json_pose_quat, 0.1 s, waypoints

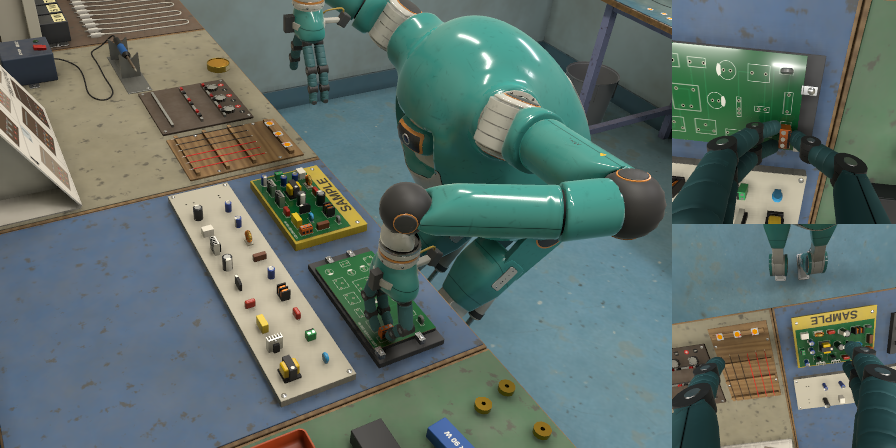R 362 -86 207, 0 0 -100, 0 100 0, 126, tips 0 -75 146, 12 74 147, -12 74 147. L 408 434 40, 0 -3 -100, -15 99 -3, 9, tips 0 14 145, 12 -11 147, -12 -13 146. Base. Camera 802 1104 834, -32 -72 -61, -93 37 5
{"right": {"position": [0.362, -0.086, 0.207], "rotation": [0.000, 0.000, -1.000, 0.000], "gripper": 0.126, "thumb": [0.000, -0.075, 0.146], "index": [0.012, 0.074, 0.147], "middle": [-0.012, 0.074, 0.147]}, "left": {"position": [0.408, 0.434, 0.040], "rotation": [0.000, 0.074, -0.997, 0.015], "gripper": 0.009, "thumb": [0.000, 0.014, 0.145], "index": [0.012, -0.011, 0.147], "middle": [-0.012, -0.013, 0.146]}, "base": [0.000, 0.000, 0.000]}

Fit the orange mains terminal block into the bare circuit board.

{"left": {"position": [0.410, 0.434, 0.038], "rotation": [0.000, 0.071, -0.997, 0.015], "gripper": 0.000, "thumb": [0.000, 0.010, 0.144], "index": [0.012, -0.009, 0.146], "middle": [-0.012, -0.010, 0.145]}}
